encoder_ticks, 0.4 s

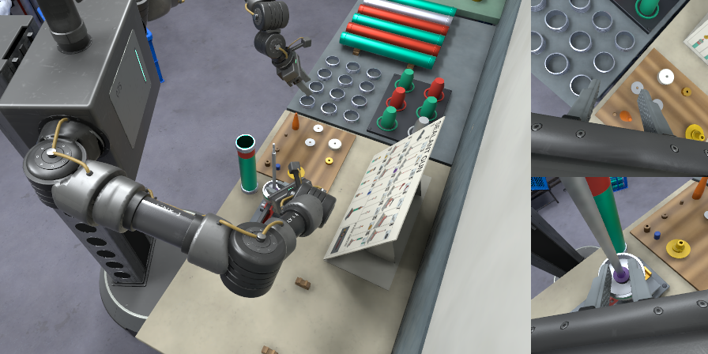R joints 81 24 -112 86 -36 40 -144, 451 -40 136, -46 65 -60, 82 57 0, 24. L joints 72 57 -87 118 -65 -45 -34, 545 350 157, 57 5 -82, 9 -100 0, 53. Torso joints 721. Base. Camera 472 -694 1109, -4 58 -82, 100 4 -2
2972,2322,778,3030,1638,2500,412,24,2871,2692,1062,3392,1308,1537,1657,53,721,0,0,2048

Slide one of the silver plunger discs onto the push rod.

3005,2364,766,3029,1621,2546,390,64,2854,2606,1043,3388,1259,1479,1753,53,721,0,0,2048
